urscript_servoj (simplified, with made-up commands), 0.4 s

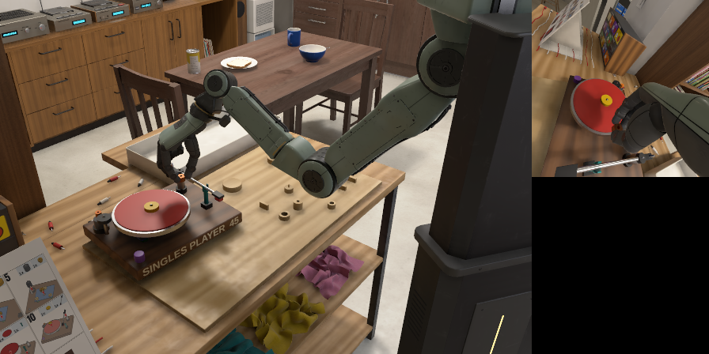R joints -38 33 90 29 -97 -41, 497 470 177, -1 0 -100, 1 100 0, 10, tips 20 39 148, 31 68 150, 8 69 149, -14 52 68. Torso joints 664. Base. Camera -682 571 869, 82 -23 -52, -27 -96 0
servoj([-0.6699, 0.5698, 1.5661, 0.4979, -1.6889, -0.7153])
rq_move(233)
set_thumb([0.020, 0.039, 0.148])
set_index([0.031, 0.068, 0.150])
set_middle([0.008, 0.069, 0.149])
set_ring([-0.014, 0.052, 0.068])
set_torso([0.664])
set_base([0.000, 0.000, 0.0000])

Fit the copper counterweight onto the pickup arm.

servoj([-0.5896, 0.7664, 1.1960, 0.5239, -1.5629, -0.8659])
rq_move(255)
set_thumb([0.021, 0.053, 0.143])
set_index([0.029, 0.059, 0.146])
set_middle([0.008, 0.063, 0.146])
set_ring([-0.014, 0.051, 0.068])
set_base([0.000, 0.000, 0.0001])
